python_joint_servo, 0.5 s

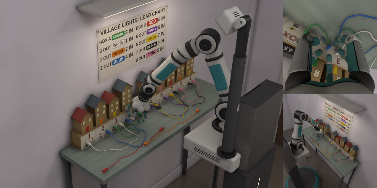R joints -21 16 126 -22 19 -33, 541 150 936, 37 1 -93, 26 96 11, 51, tips 0 -34 147, 32 -11 147, 19 27 147, -22 26 147, -33 -8 146. Torso joints 667. Base. Camera -800 1597 2229, 58 -64 -50, -74 -67 1
arm.servo_j([-0.362, 0.273, 2.197, -0.382, 0.334, -0.578])
arm.gripper.move(0.051)
arm.move_thumb(0.000, -0.034, 0.147)
arm.move_index(0.032, -0.011, 0.147)
arm.move_middle(0.019, 0.027, 0.147)
arm.move_ring(-0.022, 0.026, 0.147)
arm.move_little(-0.033, -0.008, 0.146)
torso.move(0.667)
base.move(0.000, 0.000, 0.000)

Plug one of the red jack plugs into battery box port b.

arm.servo_j([-0.362, 0.257, 2.208, -0.359, 0.376, -0.467])
arm.move_middle(0.019, 0.027, 0.146)
arm.move_ring(-0.020, 0.027, 0.147)
arm.move_little(-0.032, -0.009, 0.147)
